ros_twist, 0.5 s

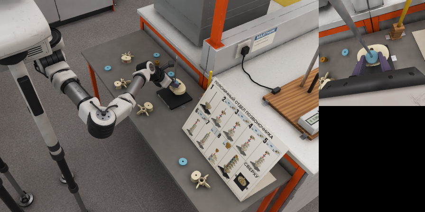R 737 -156 103, 70 0 -72, -1 -100 0, 36. Base. Camera 80 -1032 1171, 36 55 -75, 84 -54 1

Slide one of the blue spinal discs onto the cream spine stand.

twist: {linear: {x: 0.000, y: 0.000, z: -0.005}, angular: {x: 0.00, y: -0.01, z: 0.00}}
gripper: {position: 0.048}
cmd_vel: {linear: {x: 0.000, y: 0.000}, angular: {z: 0.000}}
